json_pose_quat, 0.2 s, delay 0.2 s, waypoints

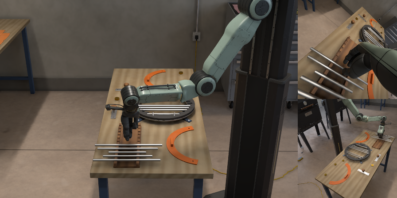R 497 -387 78, 17 12 -98, -78 -59 -21, 15, tips 19 39 149, 31 73 149, 8 73 150, -13 49 79. Base. Camera 1795 726 1140, -71 -54 -45, -60 80 0
{"arm": {"position": [0.497, -0.387, 0.078], "rotation": [0.092, -0.889, 0.446, -0.048], "gripper": 0.015, "thumb": [0.019, 0.039, 0.149], "index": [0.031, 0.073, 0.149], "middle": [0.008, 0.073, 0.150], "ring": [-0.013, 0.049, 0.079]}, "base": [0.000, 0.000, 0.000]}

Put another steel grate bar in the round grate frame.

{"arm": {"position": [0.497, -0.387, 0.072], "rotation": [0.091, -0.889, 0.446, -0.049], "gripper": 0.016, "thumb": [0.020, 0.039, 0.149], "middle": [0.007, 0.073, 0.149]}}
